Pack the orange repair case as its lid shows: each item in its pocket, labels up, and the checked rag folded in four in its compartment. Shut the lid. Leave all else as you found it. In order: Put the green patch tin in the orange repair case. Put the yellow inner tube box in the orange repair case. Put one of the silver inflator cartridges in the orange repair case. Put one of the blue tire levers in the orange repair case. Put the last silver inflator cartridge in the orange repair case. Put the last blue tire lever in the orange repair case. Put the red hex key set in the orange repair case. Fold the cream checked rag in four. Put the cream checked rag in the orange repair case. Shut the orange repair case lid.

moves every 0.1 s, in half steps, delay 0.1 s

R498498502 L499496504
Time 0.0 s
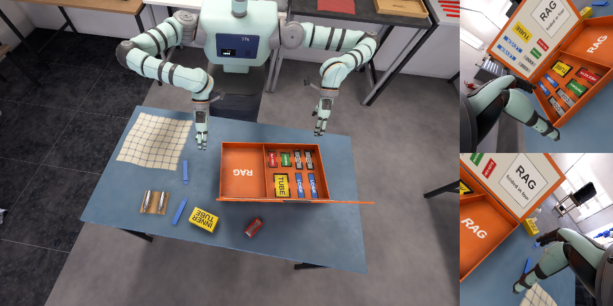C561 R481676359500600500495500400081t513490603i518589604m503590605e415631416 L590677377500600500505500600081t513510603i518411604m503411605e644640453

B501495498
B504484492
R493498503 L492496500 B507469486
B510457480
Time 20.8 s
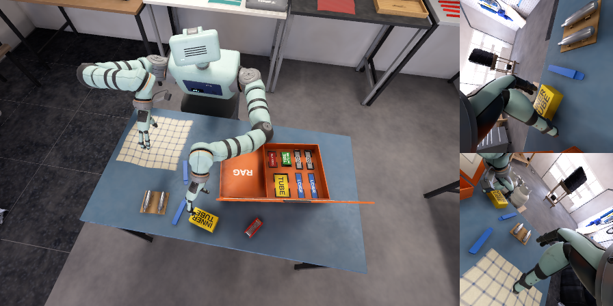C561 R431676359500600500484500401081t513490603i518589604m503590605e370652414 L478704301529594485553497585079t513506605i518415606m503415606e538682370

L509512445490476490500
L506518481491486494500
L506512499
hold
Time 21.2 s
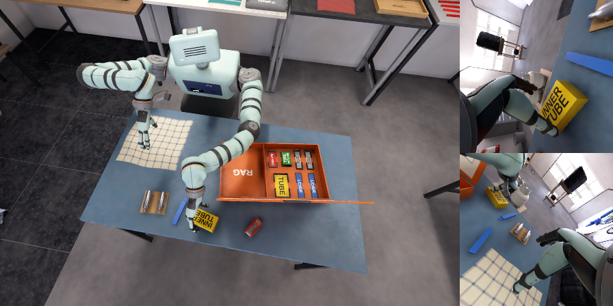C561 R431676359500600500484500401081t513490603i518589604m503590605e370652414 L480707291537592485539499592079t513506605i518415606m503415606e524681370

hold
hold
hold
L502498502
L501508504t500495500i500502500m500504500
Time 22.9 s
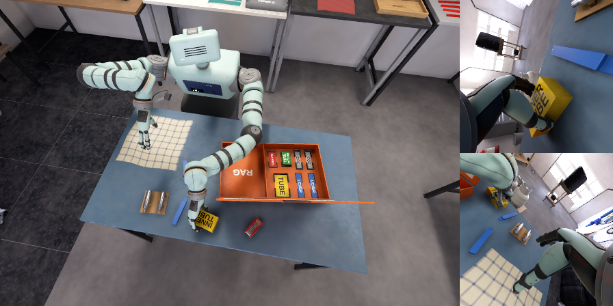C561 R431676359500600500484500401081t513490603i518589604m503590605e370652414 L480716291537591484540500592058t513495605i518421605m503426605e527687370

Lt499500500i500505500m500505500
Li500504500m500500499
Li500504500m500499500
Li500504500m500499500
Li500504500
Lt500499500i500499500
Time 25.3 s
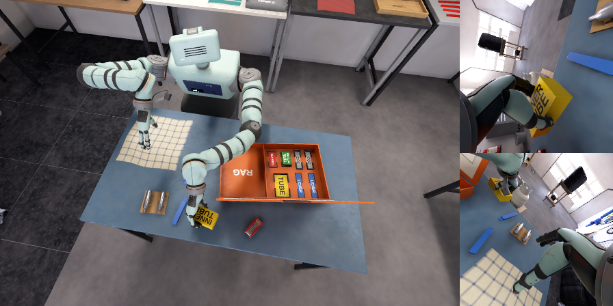C561 R431676359500600500484500401081t513490603i518589604m503590605e370652414 L480704292537591484540500592050t513492604i517430605m503430605e526680370

L501478496
L496460491500502500500
L482450511502510500500
L466452540502516498500e493478505
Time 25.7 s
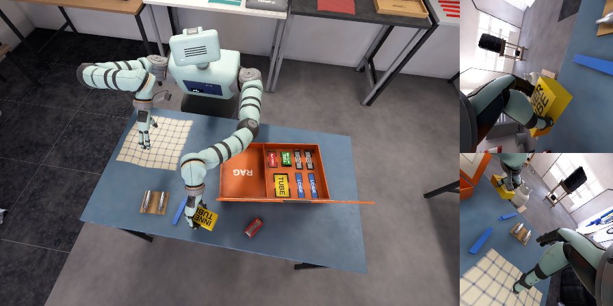C561 R431676358500600500484500401081t513490603i518589604m503590605e370652414 L479698290537592484542500591050t513492604i517430605m503430605e523678371

L458470569500520498500t500480498e518494500
L454486589502524498500e531508500
L452496597504524501500
L456498597504524499500
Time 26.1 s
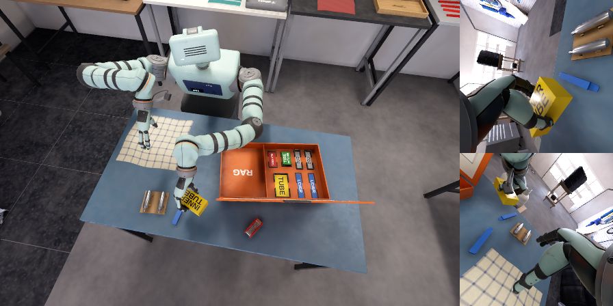C561 R431676359500600500484500401081t513490603i518589604m503590605e370652414 L469693305535591478556498583050t512492605i517430605m503430605e527676371

L475498595504528499500
L503496588504532499500
L549498563506532499500
L589498536506530499500
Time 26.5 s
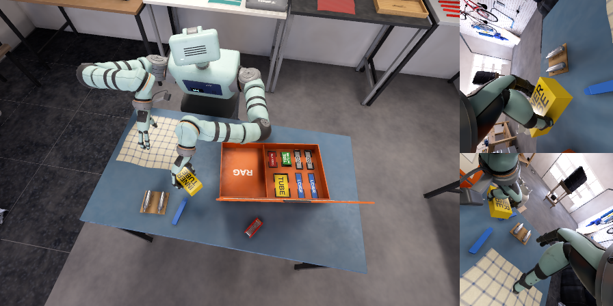C561 R431676359500600500484500401081t513490603i518589604m503590605e370652414 L466693324530591472573497568050t512492605i517430605m503430605e535677371

L607498517504528499500
L609496507504524499500
L609496505505524497500
L609496507505524497500
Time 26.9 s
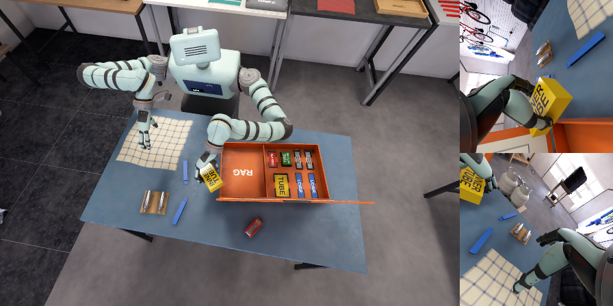C561 R431676358500600500484500401081t513490603i518589604m503590605e370652414 L489693327525592469585495552050t512492605i517430605m503430605e557682375

L609498505504524499500
L609498505504522499500
L609498505505522497500
L609496505505524497500
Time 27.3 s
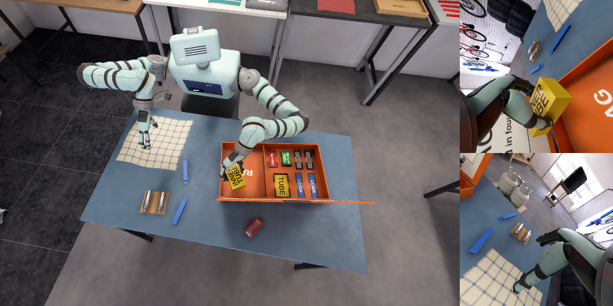C561 R431676359500600500484500401081t513490603i518589604m503590605e370652414 L512694328520592467593493536050t512492605i517430605m503430605e576684386

L609496505502524498500e546510544
L609498505502524498500
L609498505503524496500
L609500505503524496500
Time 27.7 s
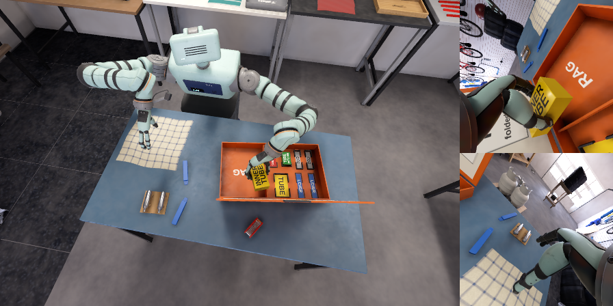C561 R431676359500600500484500401081t513490603i518589604m503590605e370652414 L536694329514593465598492517050t512492605i517430605m503430605e588685397

L603510504505524497500
L595524504505524497500
L573544504502516498500
L546558505
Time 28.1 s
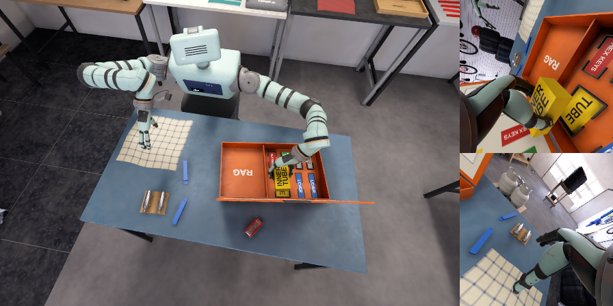C561 R431676359500600500484500401081t513490603i518589604m503590605e370652414 L557698329508593465600491499050t512492605i517430605m503430605e593685404

L524554505
L507540505500500498500
L499518504
hold
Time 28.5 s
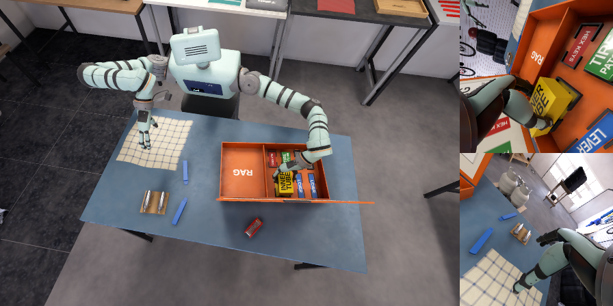C561 R431676359500600500484500401081t513490603i518589604m503590605e370652414 L562709329508593465600491498050t512492605i517430605m503430605e596689408

L499498504
hold
hold
hold
hold
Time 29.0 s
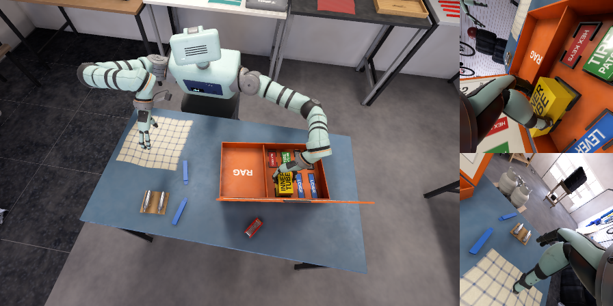C561 R431676358500600500484500401081t513490603i518589604m503590605e370652414 L562709329508593465600490498050t512492605i517430605m503430605e596690408

L497494504
L496494501
hold
L497496504
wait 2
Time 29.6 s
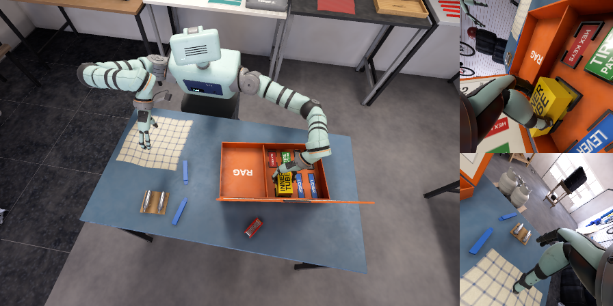C561 R431676358500600500484500401081t513490603i518589604m503590605e370652414 L561709329508593465600490498050t512492605i517430605m503430605e596690408

L499498506
L496502507498498500500
L496504507
L497504504
L498502500
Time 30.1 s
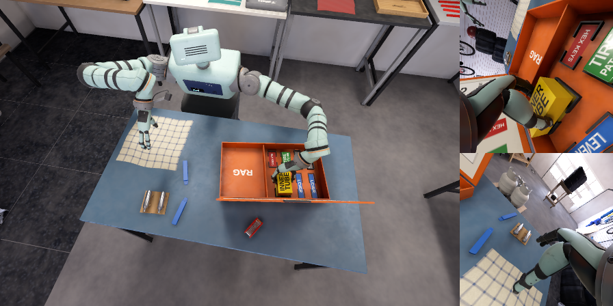C561 R431676359500600500484500401081t513490603i518589604m503590605e370652414 L561710330509593464600490499050t512492605i517430605m503430605e596690409

L498498498498500500500
L498498502494500499500
L496500507490502500500
L494498509492502500500
